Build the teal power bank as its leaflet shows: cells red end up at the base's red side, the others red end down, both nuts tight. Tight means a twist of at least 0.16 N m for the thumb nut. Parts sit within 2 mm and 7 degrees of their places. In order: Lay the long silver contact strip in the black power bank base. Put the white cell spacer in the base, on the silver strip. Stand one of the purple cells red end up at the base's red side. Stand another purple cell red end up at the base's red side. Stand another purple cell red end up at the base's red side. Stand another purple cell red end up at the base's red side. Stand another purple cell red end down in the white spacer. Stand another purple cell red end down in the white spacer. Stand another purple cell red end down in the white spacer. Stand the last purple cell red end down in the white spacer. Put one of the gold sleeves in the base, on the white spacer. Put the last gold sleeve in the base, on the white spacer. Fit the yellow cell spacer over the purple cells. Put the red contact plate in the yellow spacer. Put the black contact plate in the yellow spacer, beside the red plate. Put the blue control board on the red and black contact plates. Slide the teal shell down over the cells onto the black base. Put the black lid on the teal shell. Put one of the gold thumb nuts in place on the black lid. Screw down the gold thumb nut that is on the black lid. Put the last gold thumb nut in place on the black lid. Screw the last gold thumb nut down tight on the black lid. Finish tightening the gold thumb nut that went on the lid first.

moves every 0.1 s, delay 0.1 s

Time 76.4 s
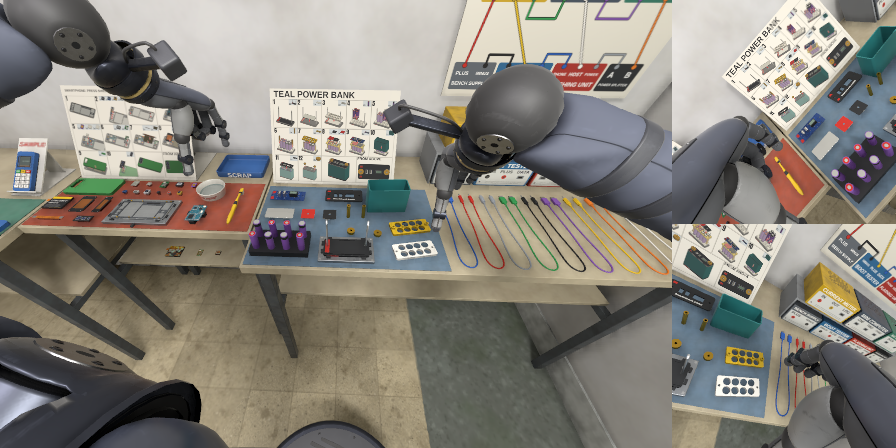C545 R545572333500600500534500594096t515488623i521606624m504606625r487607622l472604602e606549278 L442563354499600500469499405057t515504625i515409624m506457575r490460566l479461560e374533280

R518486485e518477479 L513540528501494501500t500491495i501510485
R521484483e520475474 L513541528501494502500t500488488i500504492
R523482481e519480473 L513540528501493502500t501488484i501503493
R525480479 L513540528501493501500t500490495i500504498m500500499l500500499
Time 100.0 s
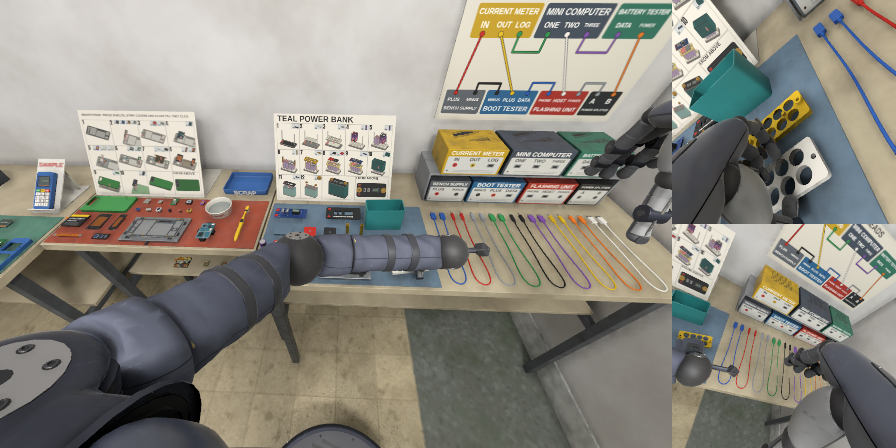C545 R578546305500600500534500594096t515488623i521606624m504606625r487607622l472604602e630532238 L554652357492600499514501401026t516482607i516424608m506456566r490460559l479460553e482592318

L491449500499500500500e487475517
L486451500499501500500e482479516
L476461500499503500500m500499498r499499499l500499499e472484516
L467473500500504499500e463491515
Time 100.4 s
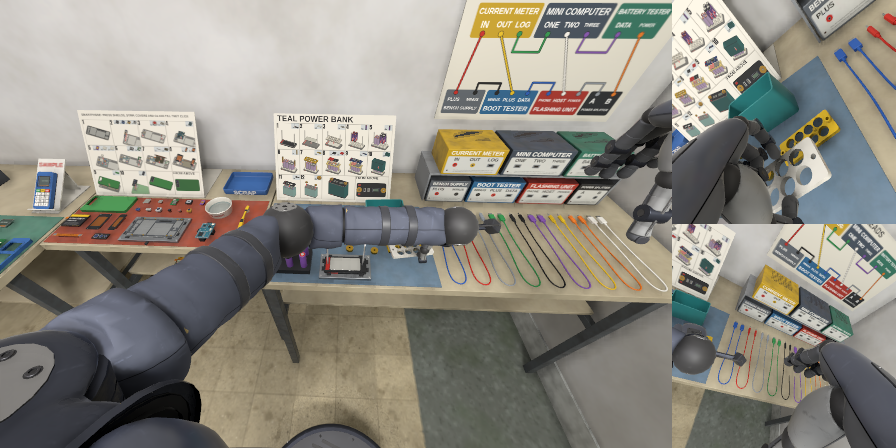C545 R578546305500600500534500594096t515488623i521606624m504606625r487607622l472604602e630532239 L550632357493600499514500401027t516482607i516424608m506455564r490459557l478459552e476581325

L457485500500505499500e452497513
L450494500500506499500r500498499e445500510
L447498500499506499500e441499506
L448498499499506499500
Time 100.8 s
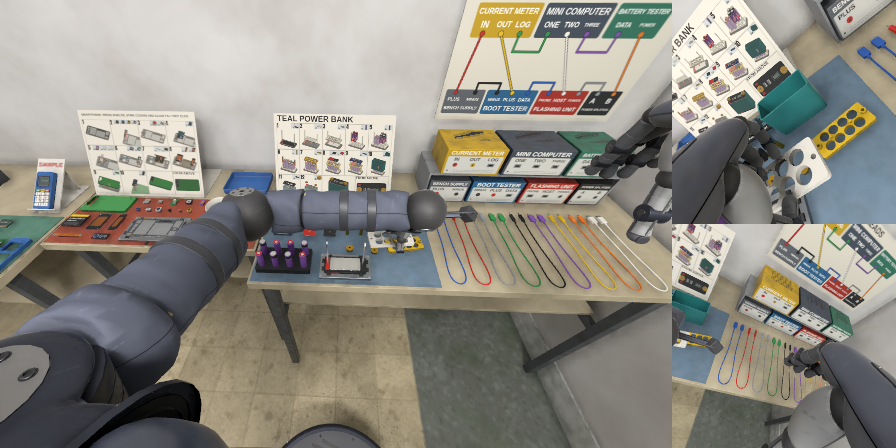C545 R578546305500600500534500594096t515488623i521606624m504606625r487607622l472604602e630532238 L531624356495600500505501400027t516482607i516424608m506455562r490457556l478458551e450578331

L453498499499506499500
L459499499500505500500
L470500500500503500500
L481500500500502500500
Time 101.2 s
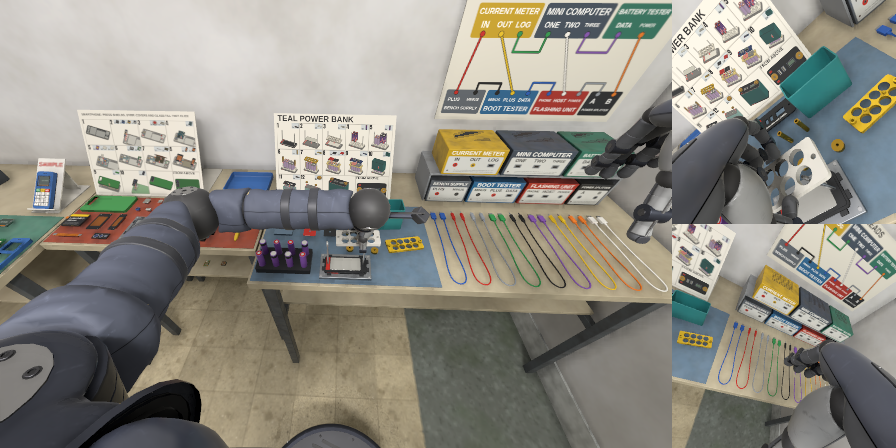C545 R578546305500600500534500594096t515488623i521606624m504606625r487607622l472604602e630532239 L513624356496600500498500400027t516482607i516424608m506455562r490457556l478458551e434578330

L492500500
L498500500
hold
hold
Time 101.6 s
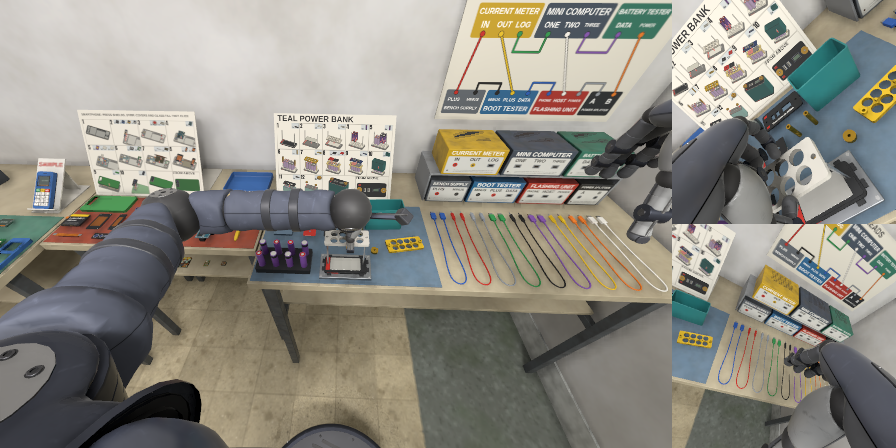C545 R578546305500600500534500594096t515488623i521606624m504606625r487607622l472604602e630532239 L508624356496600501496500400027t516482607i516424608m506455562r490457556l478458551e428578329

hold
L500504500
L500507500501501501500
L500508500
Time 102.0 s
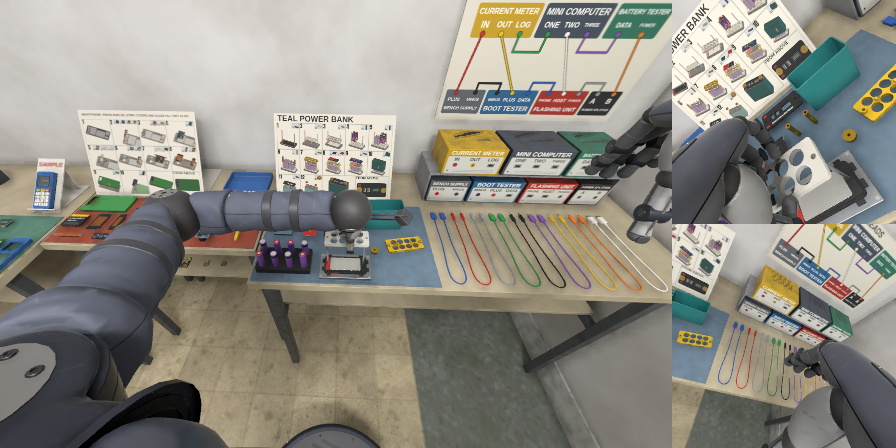C545 R578546305500600500534500594096t515488623i521606624m504606625r487607622l472604602e630532239 L508625356495600501496501400027t516482607i516424608m506455562r490457556l478458551e428578329

L500506500
L499505499
L499504499
hold
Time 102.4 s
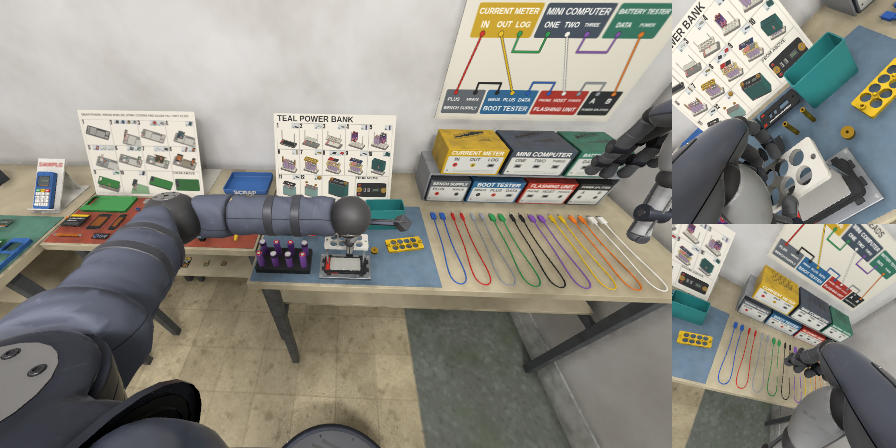C545 R578546305500600500534500594096t515488623i521606624m504606625r487607622l472604602e630532239 L508628356495600501495501400027t516482607i516424608m506455562r490457556l478458551e428580328

hold
hold
L500508500
L500517500e501506498
L500524500e501507498
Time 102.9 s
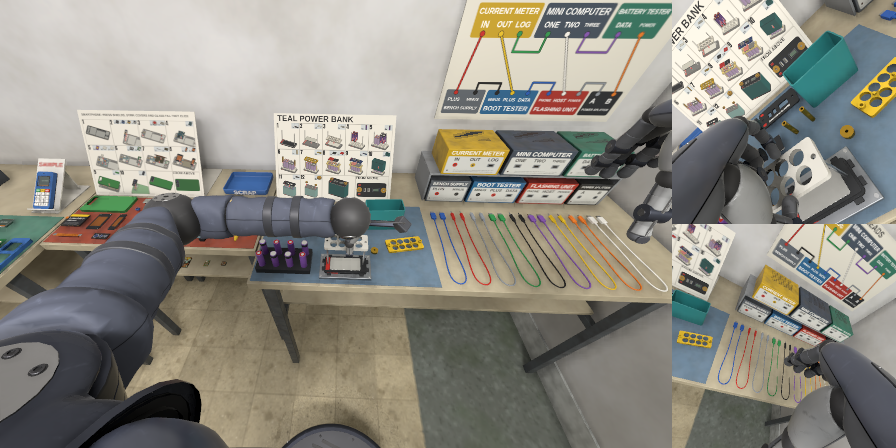C545 R578546305500600500534500594096t515488623i521606624m504606625r487607622l472604602e630532239 L508629356495600501495501400027t516482607i516424608m506455562r490457556l478458551e428580328

L500527500e501509497
L500529500e501512496
L500529499e502513495
L500527499e502512495
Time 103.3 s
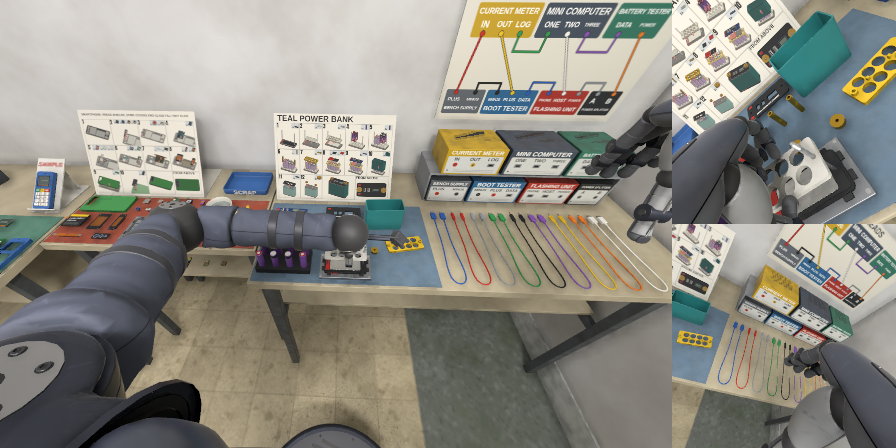C545 R578546305500600500534500594096t515488623i521606624m504606625r487607622l472604602e630532239 L508640356495600501495501400027t516482607i516424608m506455562r490457556l478458551e428584327

L500522500e502509496
L500515500
L500509500
hold
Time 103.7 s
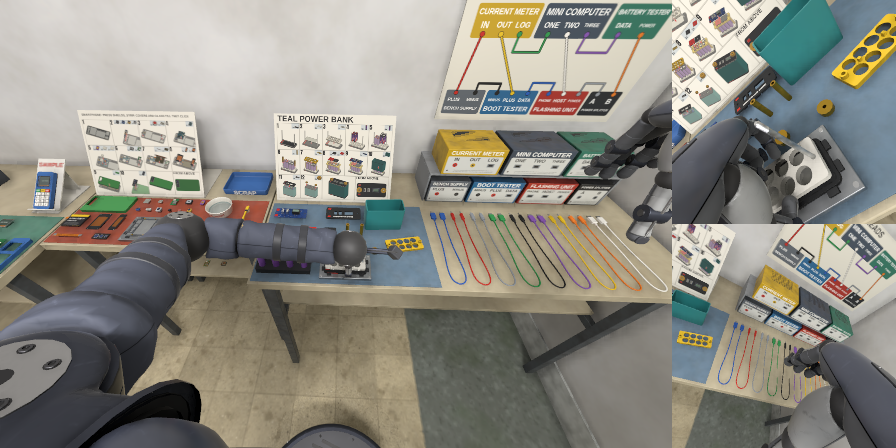C545 R578546305500600500534500594096t515488623i521606624m504606625r487607622l472604602e630532239 L508650356495600501495501400027t516482607i516424608m506455562r490457556l478458551e429588325

hold
hold
Lt501493498i501507498
Lt500498499i500502499
Lt500501500i500499500
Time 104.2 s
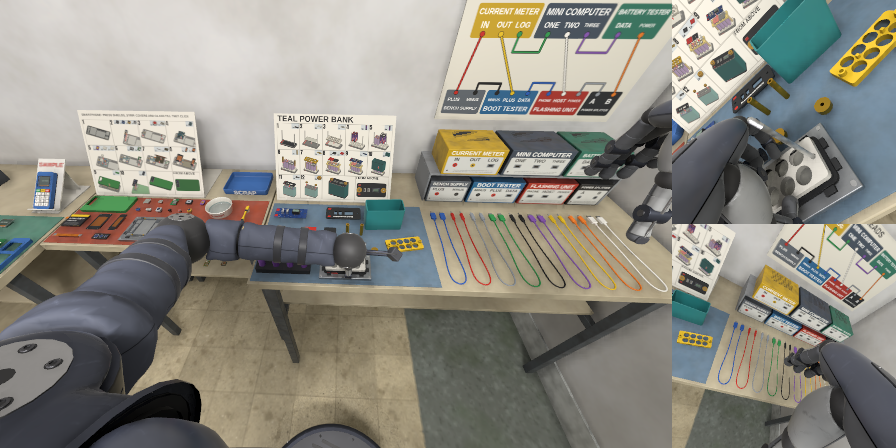C545 R578546305500600500534500594096t515488623i521606624m504606625r487607622l472604602e630532239 L508651356495600501495501400027t516482607i516424608m506455562r490457556l478458551e429589325

Lt499502501i500498500
Lt499504502i499496501
Lm500501503r500501502l500501501
Lm500501506r500504504l501503503
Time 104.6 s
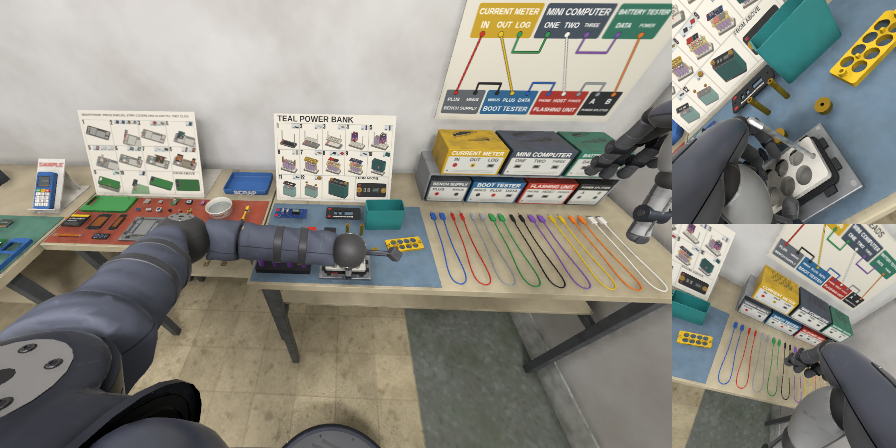C545 R578546305500600500534500594096t515488623i521606624m504606625r487607622l472604602e630532239 L508651356495600501495501400030t516484608i516422608m506455562r490457556l478458551e429589325

Lr500501505l500501504
Lm500500506r500501503l501501503
Lm500500506r500500506l500499504
Ll501501504
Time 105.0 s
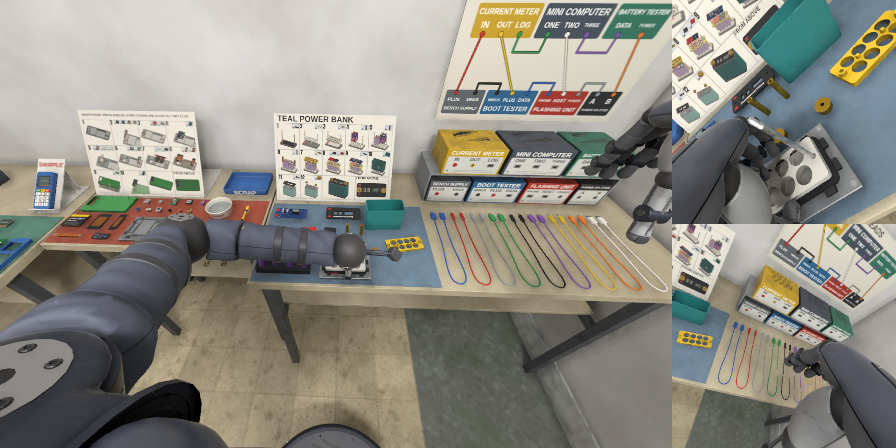C545 R578546305500600500534500594096t515488623i521606624m504606625r487607622l472604602e630532239 L508651356495600501495501400033t515486609i515420609m506456569r490459560l478460555e429589325

Lm500501503r500501505l501501504
Lr500500502
L500499500m500500501
L500492500
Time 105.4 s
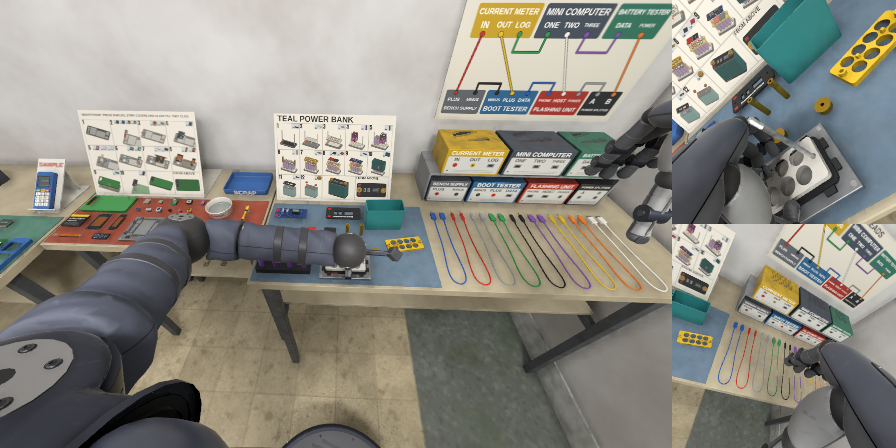C545 R578546305500600500534500594096t515488623i521606624m504606625r487607622l472604602e630532239 L508651356495600501495501400032t515486609i515420609m506457574r490460566l479461559e429589325

L499482500t501497498i501505499
L498468500t502488498i502512499
L495459500500502500500e491480506
L486457500500505499500t501492499i501506499e479476503
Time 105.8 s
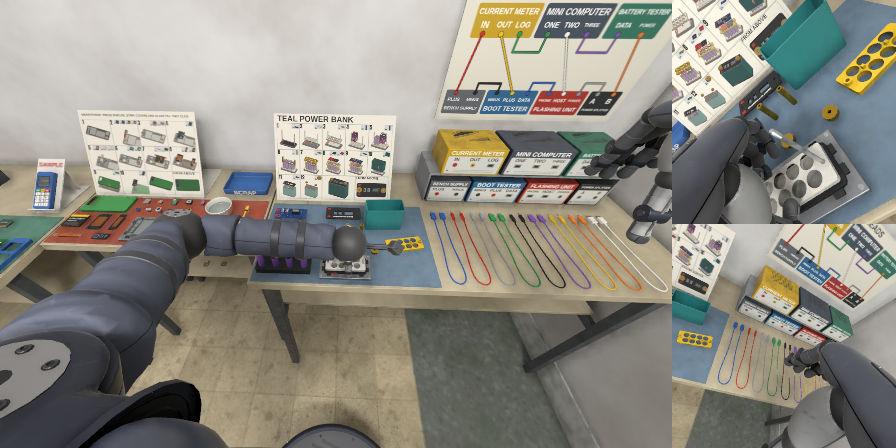C545 R578546305500600500534500594096t515488623i521606624m504606625r487607622l472604602e630532238 L508643356495600502495501400027t516482607i516425608m506456574r490460566l479461559e428586326

L477462500499509499500t500500499i500503499e467477497
L470472500499513499500i500502500e458479490
L467483500499516499500
L466492500499517499500t500497500
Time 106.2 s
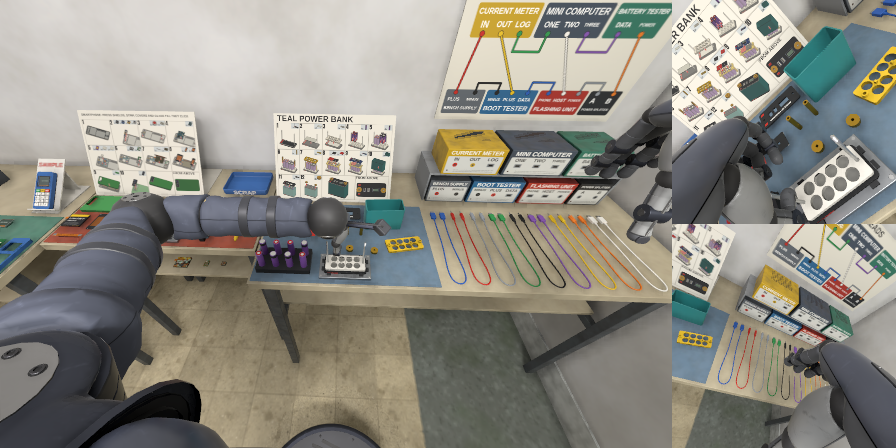C545 R578546305500600500534500594096t515488623i521606624m504606625r487607622l472604602e630532239 L499627356497600502483501401017t517476606i517432607m506456574r490460566l479461559e415576325

L467498500499517499500t500499500i500501499
L466503500498517498500t500497499i501504498m500500498r500500499l500499499
L466508500498516498500t500501500i500501500m500501500r500501500l500499500
L472516500499512499500t500497499i500503499m500500499r500500499l500500499
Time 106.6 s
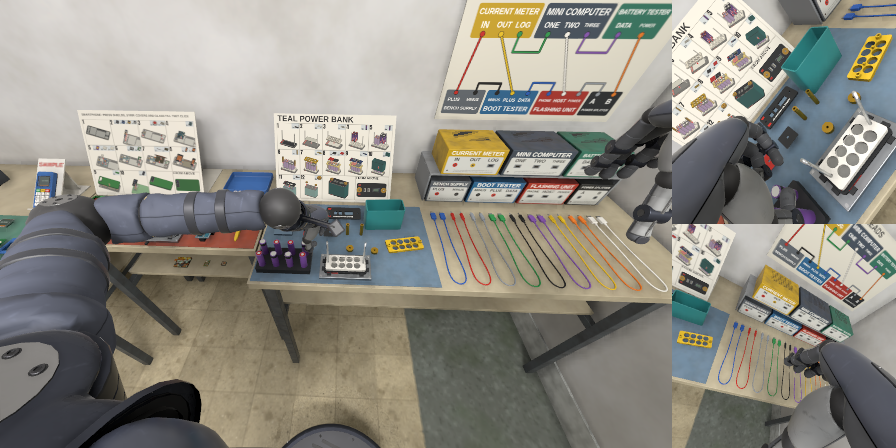C545 R578546305500600500534500594096t515488623i521606624m504606625r487607622l472604602e630532238 L485626356499600501459500409015t517475606i518434607m506456574r490460566l479461559e396570314

L480523500500508499500t500499501i499498501m500500501r500500501l500500501
L489521500500504499500
L495515500500502500500
L499508499
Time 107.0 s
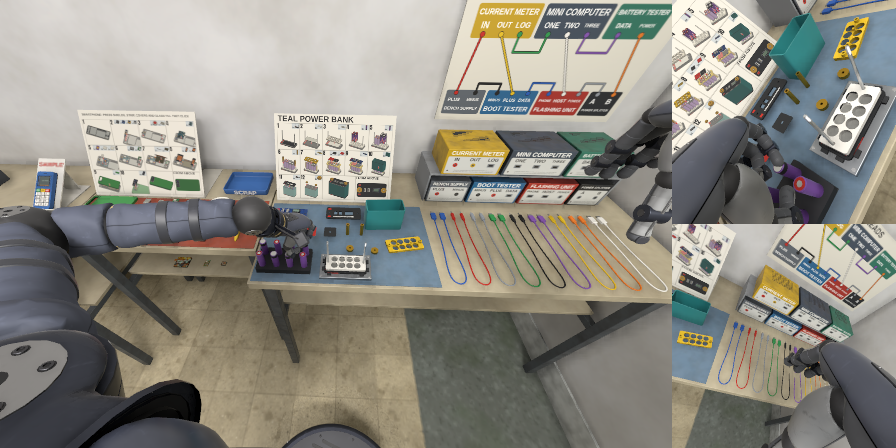C545 R578546305500600500534500594096t515488623i521606624m504606625r487607622l472604602e630532239 L476634356500600500447500415013t517473606i517434607m506456574r490460566l478461559e389569307

hold
hold
hold
L501505501
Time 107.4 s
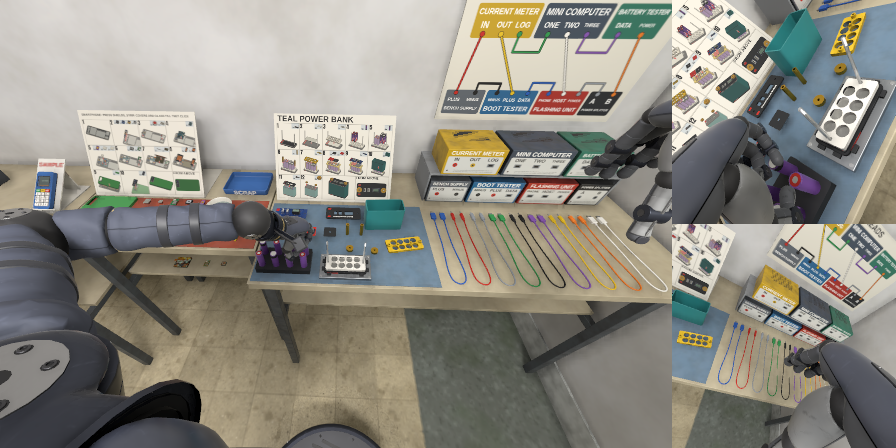C545 R578546305500600500534500594096t515488623i521606624m504606625r487607622l472604602e630532239 L476636356500600500446500416013t517473607i517434608m506456574r490460566l478461560e388570307

L501510501
L500512500
L500511500
L500509500
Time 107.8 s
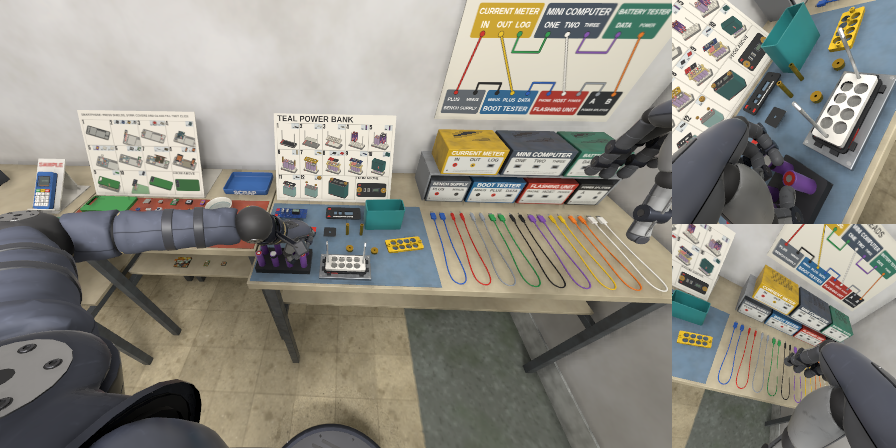C545 R578546305500600500534500594096t515488623i521606624m504606625r487607622l472604602e630532238 L476640356500600500446500416013t517473607i517434608m506456574r490460566l478461560e389571307

L500507500
L500504500
hold
L500500500
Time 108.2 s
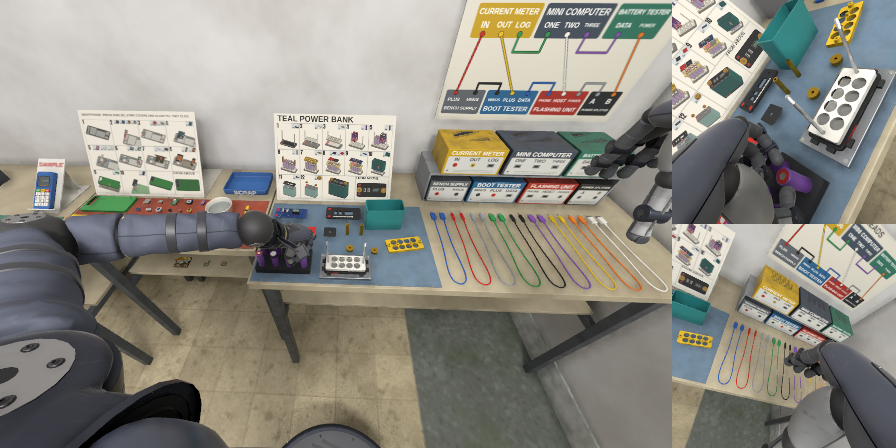C545 R578546305500600500534500594096t515488623i521606624m504606625r487607622l472604602e630532239 L476642356500600500446500416013t517473607i517434608m506456574r490460566l478461560e390573307

Lt501496500i501504500
Lt501495500i501505500
hold
Lt500497500i500505500
Lt500502500i500501500
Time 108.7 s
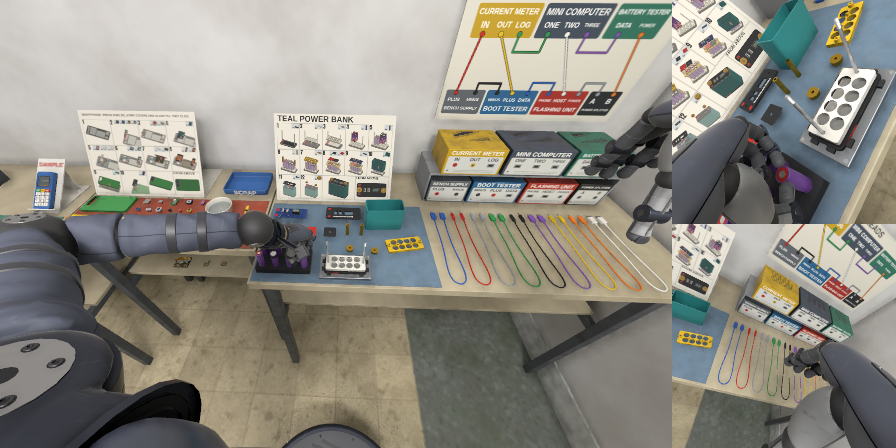C545 R578546305500600500534500594096t515488623i521606624m504606625r487607622l472604602e630532239 L476642356500600500446500416007t518469607i518438608m506456574r490460566l478461560e390573307

Lt500499498i501504498m500500499r500500498l501500499
Lt500494496i501507496m500500497r500500497l501500497
Lt501490495i502509495
Li501508496m500500497r500500497
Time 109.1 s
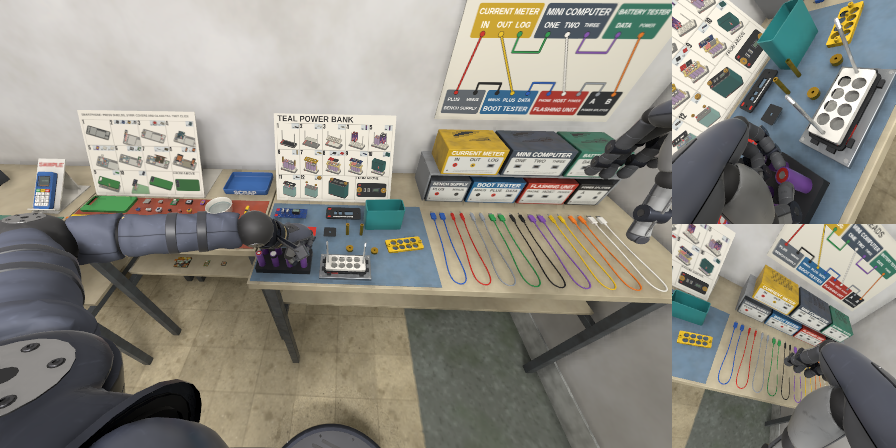C545 R578546305500600500534500594096t515488623i521606624m504606625r487607622l472604602e630532238 L476642356500600500446500416006t518469606i518440607m506456572r490460564l479461558e390573307

Lt501490496i502510496m500500497r500500497l500500498
Lm500500497l500500498
Li502511495m500500497r500500497l501499498
Lt501490495m500500497r500500497l501499498
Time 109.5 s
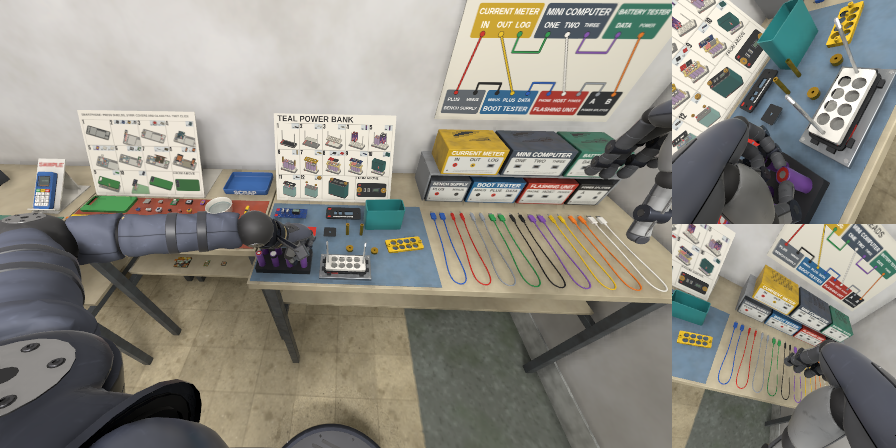C545 R578546305500600500534500594096t515488623i521606624m504606625r487607622l472604602e630532239 L476642356500600500446500416005t518468606i519440608m506456568r490460561l479460555e390573307

L500499500
L500492500m500500497r500499497l500500498
L500482500e498490501
L502469500500498500500
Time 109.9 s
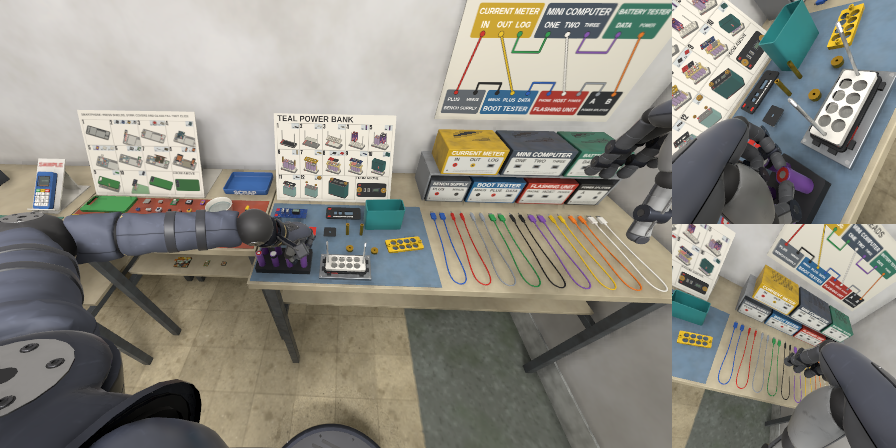C545 R578546305500600500534500594096t515488623i521606624m504606625r487607622l472604602e630532238 L476639356500600500446500416005t518468606i518440608m506456565r490459558l479460553e389571307

L505458500500497500500m500499498r499499499l500499499
L511455501499493500500
L518457503499489500500
L522465504500485500500r500499499l500499499
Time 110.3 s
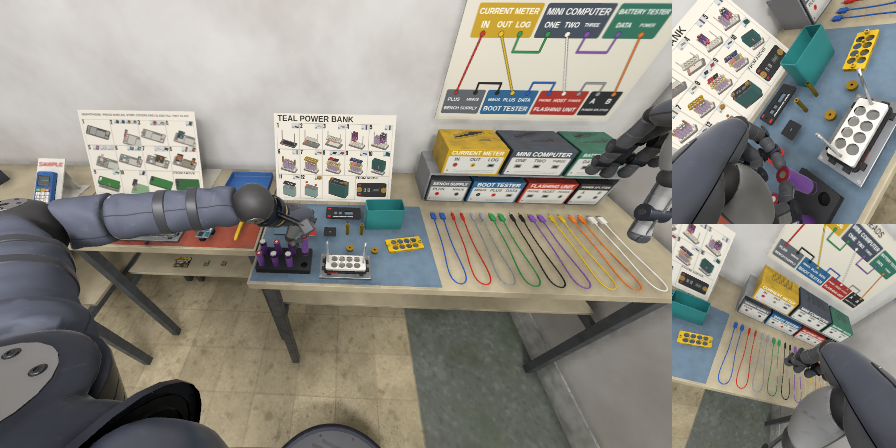C545 R578546305500600500534500594096t515488623i521606624m504606625r487607622l472604602e630532239 L480621357501600500455500411006t518468606i518440608m506455563r490459557l478459552e392567311

L522473504500484501500
L522480503500483501500
L522484504500483500500e532498523
L522492504500484500500
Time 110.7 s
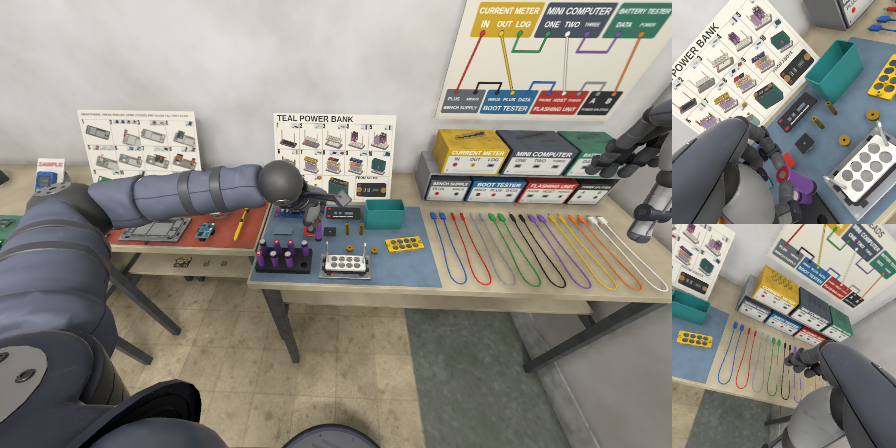C545 R578546305500600500534500594096t515488623i521606624m504606625r487607622l472604602e630532239 L488612358500600500476500403006t518468606i518440608m506455563r490458556l478458551e400567318

L520500503500485500500
L516513502500489500500
L511522502500493501500
L505522501
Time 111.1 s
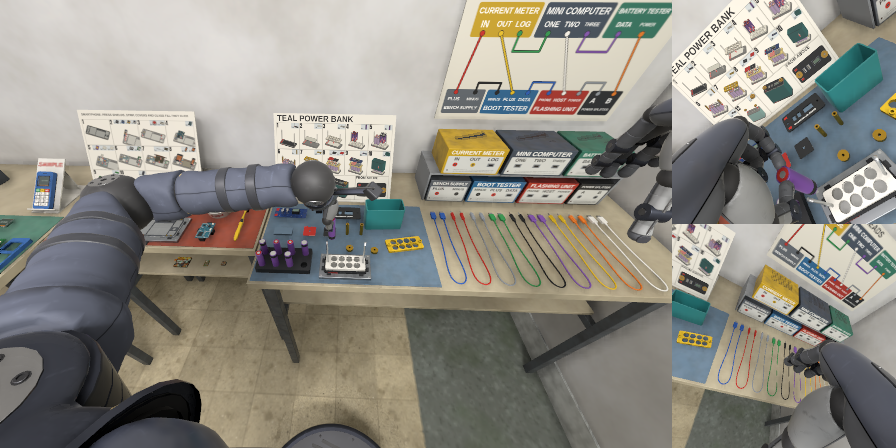C545 R578546305500600500534500594096t515488623i521606624m504606625r487607622l472604602e629532239 L496614360500600500494500400006t518468606i518440608m506455563r490458556l478458551e412568325

L502515500
L500507499
hold
hold
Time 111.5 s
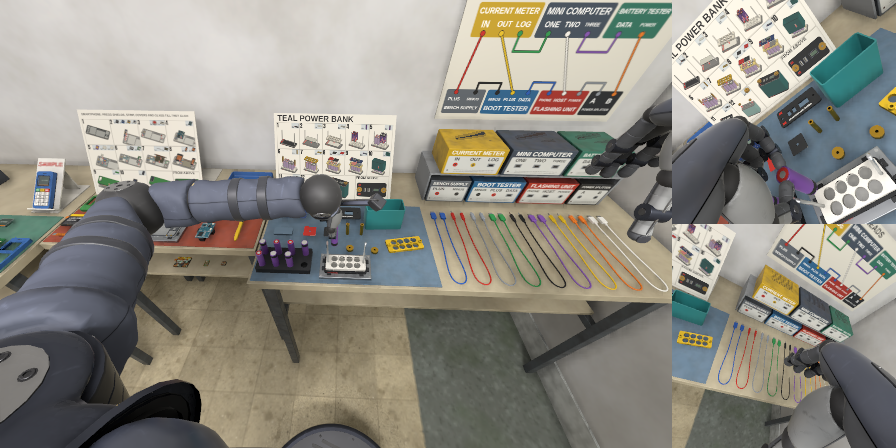C545 R578546305500600500534500594096t515488623i521606624m504606625r487607622l472604602e630532239 L497620360500600500496500400006t518468606i518440608m506455563r490458556l478458551e415572326

L500500500
hold
L500502500502500499500
L500506499503500499500
L500512498502500499500
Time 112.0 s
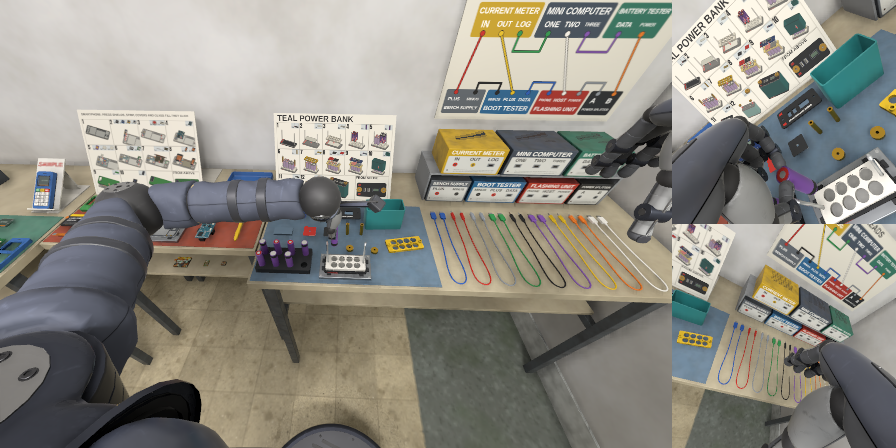C545 R578546305500600500534500594096t515488623i521606624m504606625r487607622l472604602e630532239 L497620360500600501496502400006t518468606i518440608m506455563r490458556l478458551e415572326

L500516499
L499522500501500500500e500507498
L500525500e501508498
L500521500e501508498
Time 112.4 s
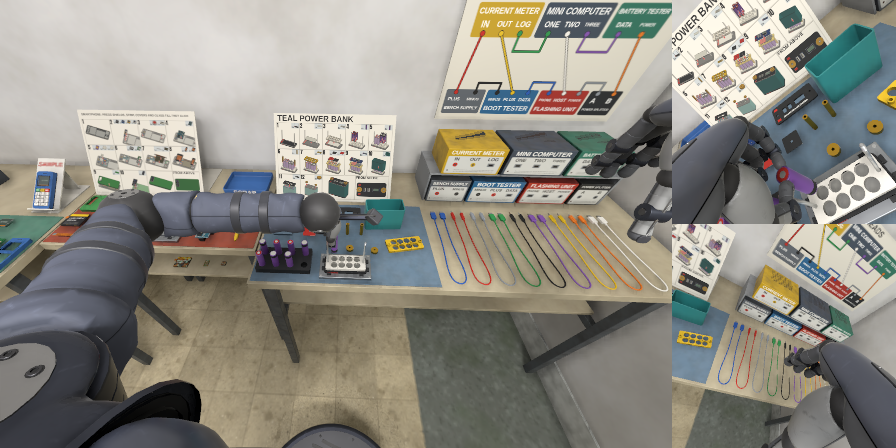C545 R578546305500600500534500594096t515488623i521606624m504606625r487607622l472604602e630532239 L497630360501600503496503400006t518468606i518440608m506455563r490458556l478458551e415576324

L500514500e501506498
L500507500e500503499
hold
hold
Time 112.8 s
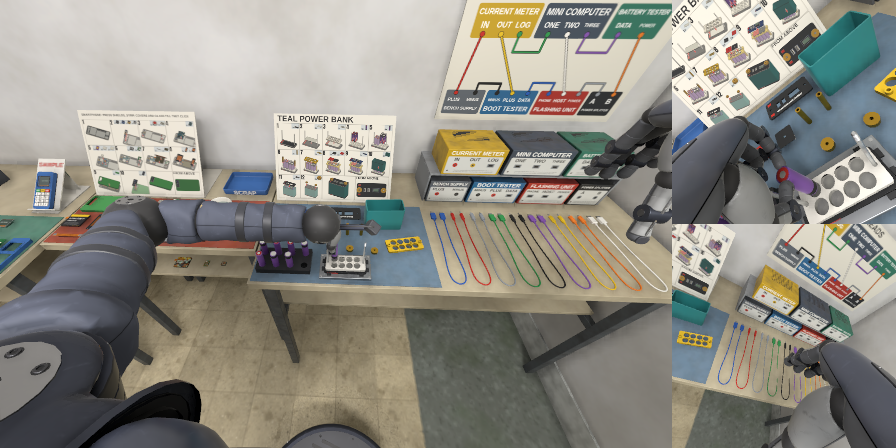C545 R578546305500600500534500594096t515488623i521606624m504606625r487607622l472604602e630532239 L497634360501600503496503400006t518468606i518440608m506455563r490458556l478458551e415578324

hold
L500502500
L500505499
L500506499
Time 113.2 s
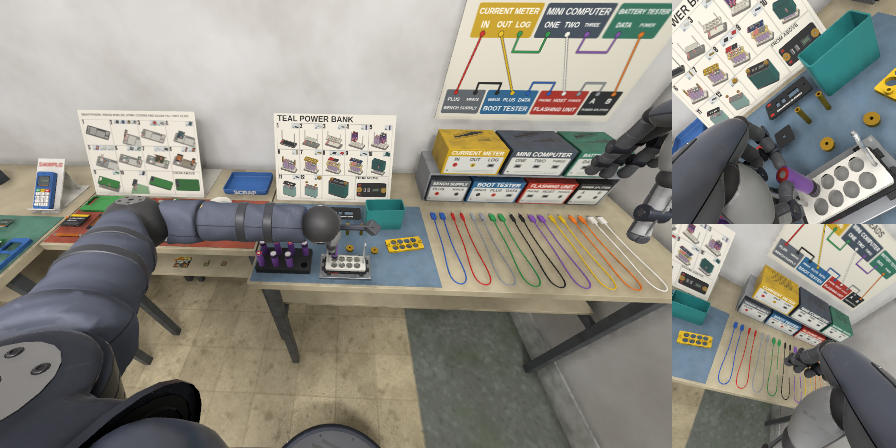C545 R578546305500600500534500594096t515488623i521606624m504606625r487607622l472604602e630532239 L497634360501600503496503400006t518468606i518440608m506455563r490458556l478458551e415578324

L500506500
L500506500
L499506500
L499504500
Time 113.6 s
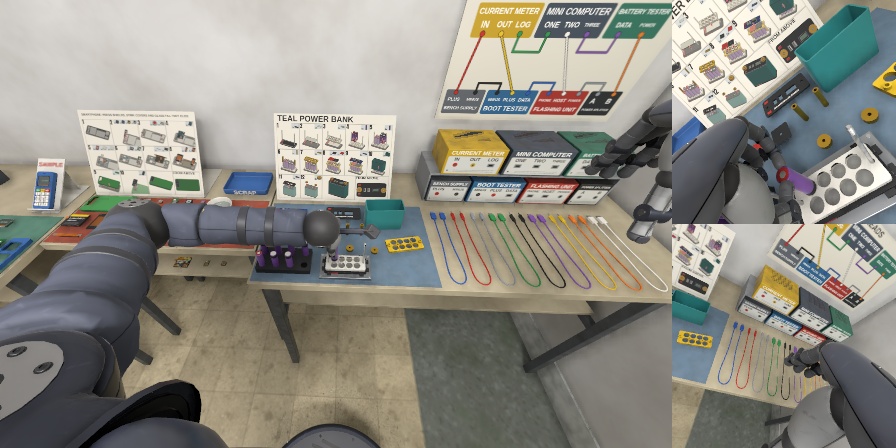C545 R578546305500600500534500594096t515488623i521606624m504606625r487607622l472604602e630532239 L497637360501600503496503400006t518468606i518440608m506455563r490458556l478458551e415579324

hold
L500500499
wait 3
L500500500t500495498i501506497
Lt499500500i500501500
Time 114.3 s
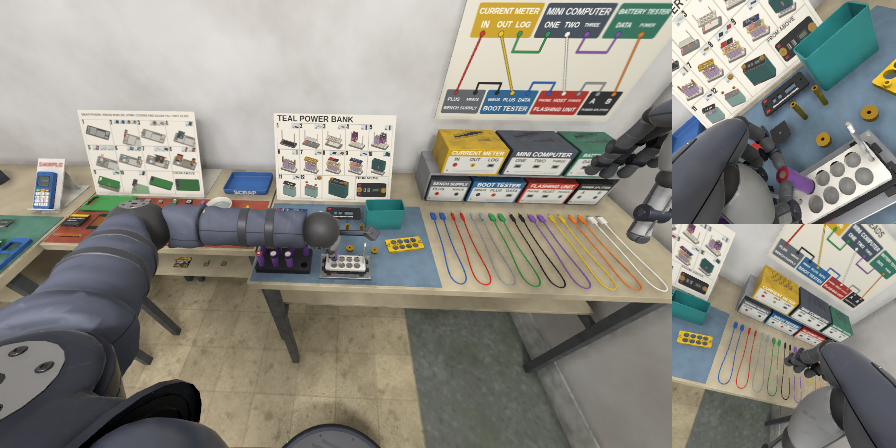C545 R578546305500600500534500594096t515488623i521606624m504606625r487607622l472604602e630532239 L497638359501600503496503400006t518468606i518440608m506455563r490458556l478458551e415580323

Lt500502500i500499500
Lt500503500i500497500
Lt501504501i500497500
Lt500503500
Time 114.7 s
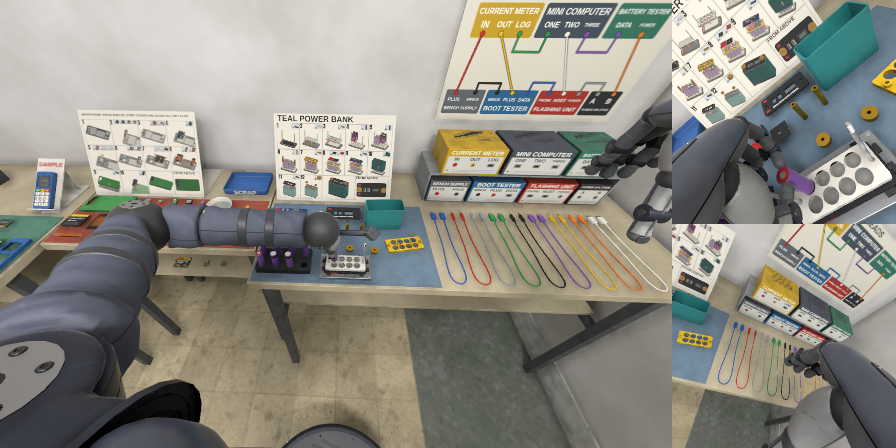C545 R578546305500600500534500594096t515488623i521606624m504606625r487607622l472604602e630532239 L497638360501600503496503400009t518470607i518437608m506455563r490458556l478458551e415580323

Lt500500499i500499500
Lt500499499
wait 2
L500491500
L500481500t500502500i500498500
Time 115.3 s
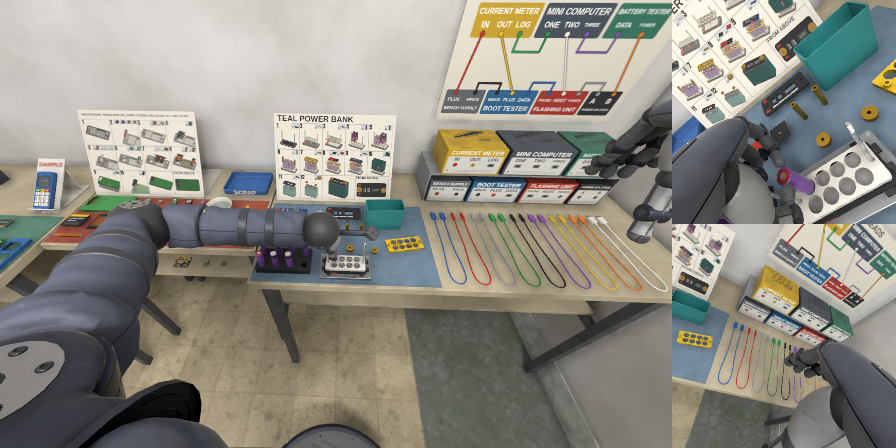C545 R578546305500600500534500594096t515488623i521606624m504606625r487607622l472604602e630532239 L497638360501600503496503400011t518471606i518436608m506455563r490458556l478458551e415580323

L499472500
L497470500i499498499m500501505r500502503l500500502e495484503
L488476503499504500500m500502507r500502506l501502505
L477486506499508500500m500501509r500501505l501503505
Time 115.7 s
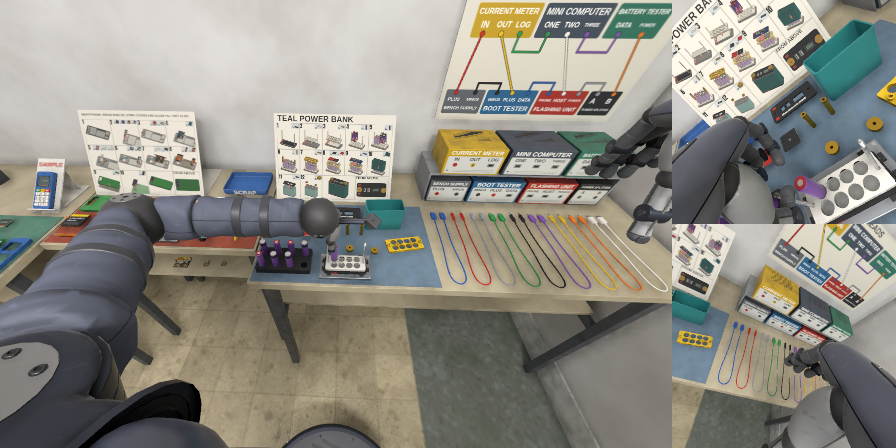C545 R578546305500600500534500594096t515488623i521606624m504606625r487607622l472604602e630532239 L496628360501600503496504400013t518473606i518434608m506456563r490458557l478458551e414575324

L467496508499513500500m500500506r500500503l501502505
L461503509499517500500t499500500m500499504r500500502l500500503
L458508509499518501500m500500502r500500502l500500502
L459511510499518501500m500500502r500500502l500500502
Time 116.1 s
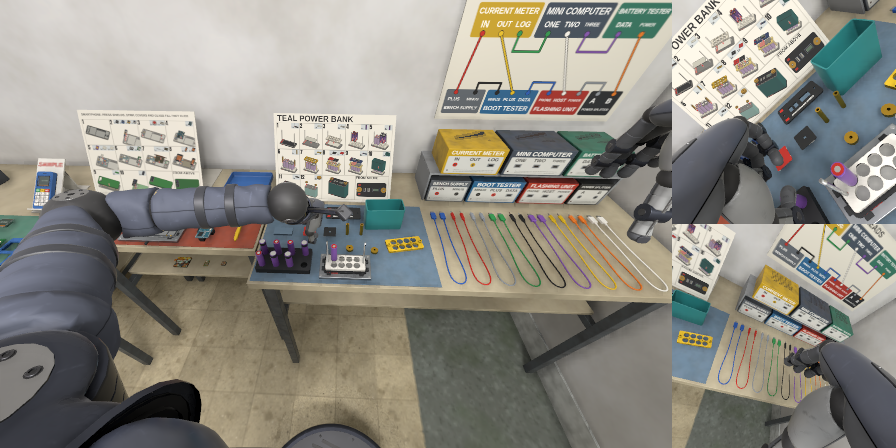C545 R578546305500600500534500594096t515488623i521606624m504606625r487607622l472604602e630532238 L484625363501600502478502402013t518473606i517434607m506457572r490460562l479460557e400570317

L464517509499515500500r500500502
L470521508499512500500r500500502
L480519505499507500500r500500502
L490515502500503500500
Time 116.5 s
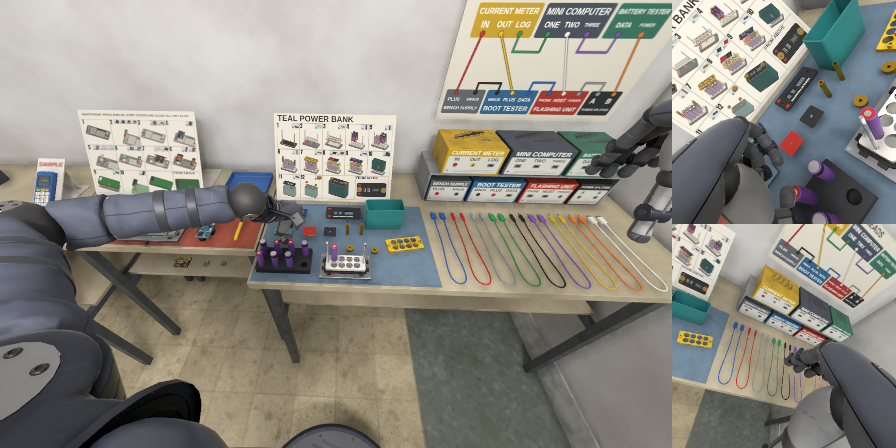C545 R578546305500600500534500594096t515488623i521606624m504606625r487607622l472604602e630532239 L467633367500600500456500410013t517473606i517434607m506457574r490460565l479461559e387567306

L498508500
hold
hold
hold
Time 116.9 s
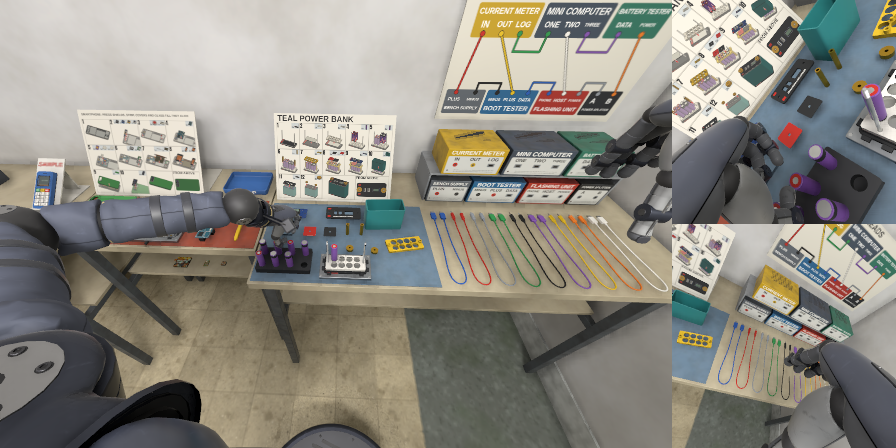C545 R578546305500600500534500594096t515488623i521606624m504606625r487607622l472604602e630532239 L466636367500600500454500411013t517473606i517434607m506457574r490460566l479460559e387567306

L500505500
L500510500
L500512500
L500511500e503500503
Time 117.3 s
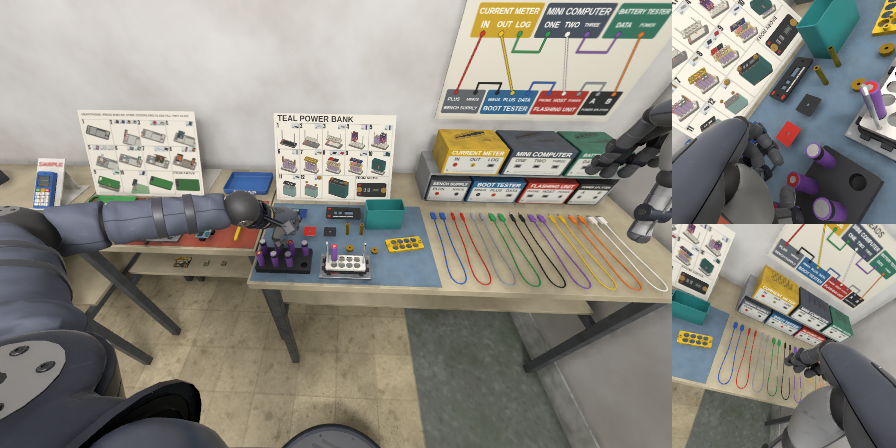C545 R578546305500600500534500594096t515488623i521606624m504606625r487607622l472604602e630532239 L466638367500600500454500411013t517473606i517434607m506457574r490460566l479460559e387568306

L500510500
L500507500500500500500
hold
L500501500
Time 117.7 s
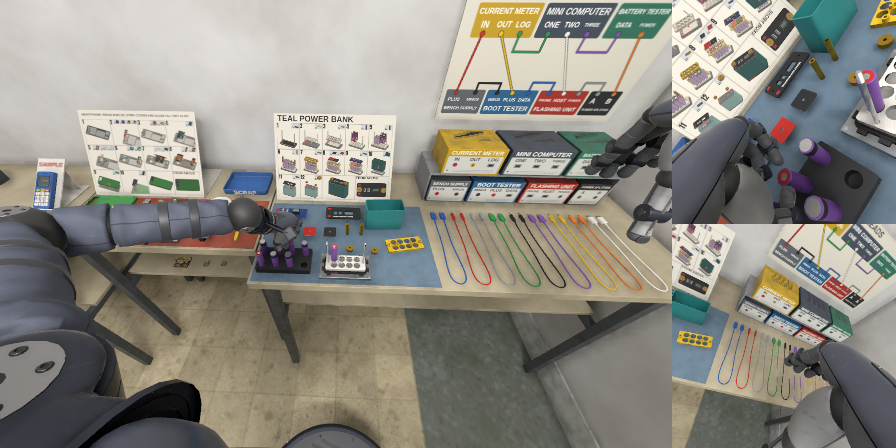C545 R578546305500600500534500594096t515488623i521606624m504606625r487607622l472604602e630532239 L466642367500600500454500411013t517473606i517434607m506457574r490460566l479460559e388569307

Lt500496500i500504500
Lt500495500
Li500505500
Li500505500
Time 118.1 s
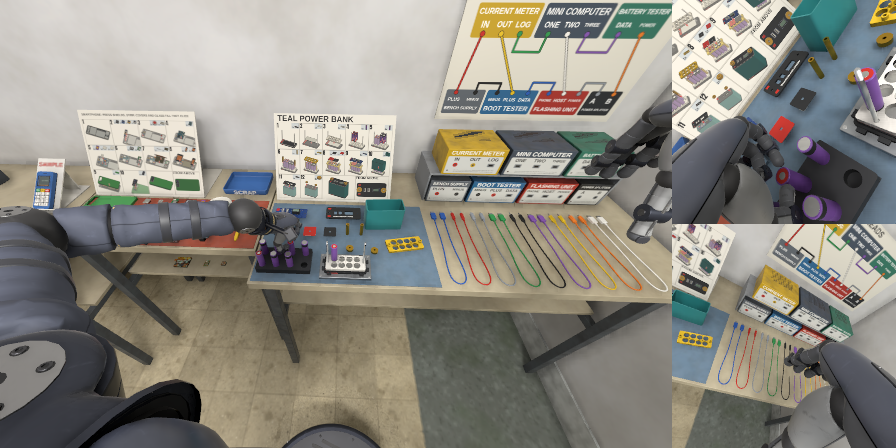C545 R578546305500600500534500594096t515488623i521606624m504606625r487607622l472604602e630532239 L466642367500600500454500411009t517470606i518436608m506457574r490460566l479460559e388569307

Lt500498500
Lt500501499i500502499
Lt501496497i501505497m500500497r500500498l500500498
Lt502491495i502508495r500500497
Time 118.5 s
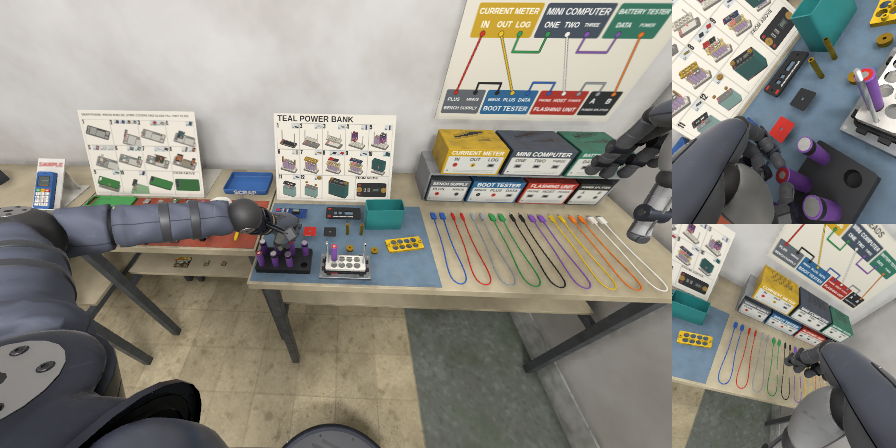C545 R578546305500600500534500594096t515488623i521606624m504606625r487607622l472604602e630532239 L466642367500600500454500411007t517470606i518439608m506457574r490460566l479460559e388569307

Lm500500497l501500497
Lt501490496i502510495m500500497r500500497
Lm500500497r500500497l501499498
Lm500500497l500500498
